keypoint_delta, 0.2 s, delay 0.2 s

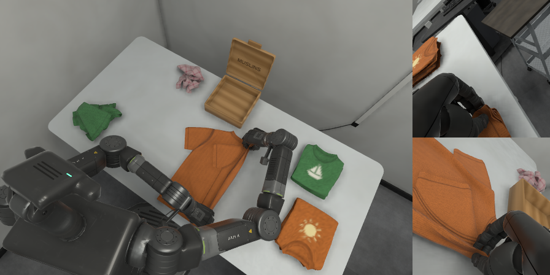R 182 1043 414, 0 100 0, -80 0 59, 2, tips 17 43 123, 21 59 126, 4 59 125, -12 53 122, -27 55 109. L -32 1041 96, 0 100 0, -83 0 57, 0, tips 14 -46 121, 18 -60 125, 3 -57 124, -12 -54 122, -28 -55 109. Base. Camera 1072, -1 91 41, 100 1 0

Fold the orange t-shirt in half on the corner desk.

R505506497496500502503500496t503526487i499482493m500490496r500500500l500500500 L504506497500500500500499500t504478489i502519493m501506497r500499500l500500500 B500500500
